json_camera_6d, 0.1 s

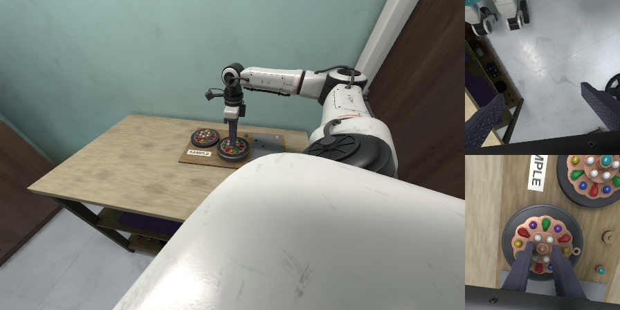R 2 -63 667, 0 73 68, 16 -67 72, 30. L -453 147 -114, 0 73 68, -49 60 -64, 128. Base. Head -61 43. Camera 485, 0 -73 -68
{"right": {"position": [0.002, -0.063, 0.667], "rotation": [-0.988, -0.109, 0.112, 0.156, -0.672, 0.724], "gripper": 0.030}, "left": {"position": [-0.453, 0.147, -0.114], "rotation": [0.874, 0.331, -0.356, -0.486, 0.595, -0.640], "gripper": 0.128}, "base": [0.000, 0.000, 0.000], "head": [-1.063, 0.749]}

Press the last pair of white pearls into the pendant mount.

{"right": {"position": [0.006, -0.073, 0.667], "rotation": [-0.995, -0.066, 0.074, 0.099, -0.676, 0.730], "gripper": 0.030}, "left": {"position": [-0.453, 0.145, -0.112], "rotation": [0.874, 0.330, -0.357, -0.486, 0.593, -0.642], "gripper": 0.128}, "base": [0.000, 0.000, 0.000], "head": [-1.063, 0.749]}
